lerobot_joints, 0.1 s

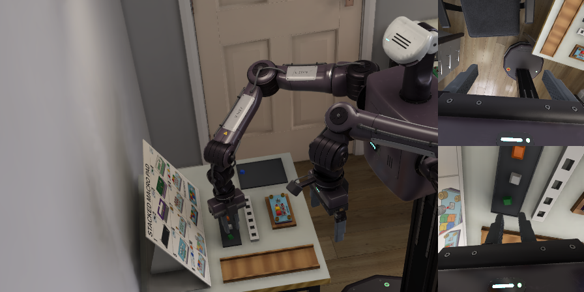R joints 85 41 -108 81 -63 8 34, 528 -208 60, -2 18 -98, -99 -11 0, 24. L joints 161 35 -130 112 -81 52 151, 404 194 442, 0 0 -100, 0 -100 0, 110. Torso joints 774. Base. Camera 877 1077 1532, -20 -74 -65, -94 33 -9
{"right_j1.pos": 84.9, "right_j2.pos": 40.9, "right_j3.pos": -107.9, "right_j4.pos": 80.7, "right_j5.pos": -62.7, "right_j6.pos": 8.0, "right_j7.pos": 34.2, "right_grip.pos": 22, "left_j1.pos": 161.0, "left_j2.pos": 35.2, "left_j3.pos": -129.9, "left_j4.pos": 112.2, "left_j5.pos": -80.6, "left_j6.pos": 52.3, "left_j7.pos": 150.8, "left_grip.pos": 100, "t1.pos": 774.3, "forward.pos": 0.0, "left.pos": 0.0, "turn_left.pos": 0.0}

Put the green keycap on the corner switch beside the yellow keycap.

{"right_j1.pos": 82.7, "right_j2.pos": 39.1, "right_j3.pos": -108.4, "right_j4.pos": 77.3, "right_j5.pos": -60.6, "right_j6.pos": 7.7, "right_j7.pos": 32.4, "right_grip.pos": 22, "left_j1.pos": 161.0, "left_j2.pos": 35.3, "left_j3.pos": -129.9, "left_j4.pos": 112.3, "left_j5.pos": -80.6, "left_j6.pos": 52.3, "left_j7.pos": 150.9, "left_grip.pos": 100, "t1.pos": 774.4, "forward.pos": 0.0, "left.pos": 0.0, "turn_left.pos": 0.0}
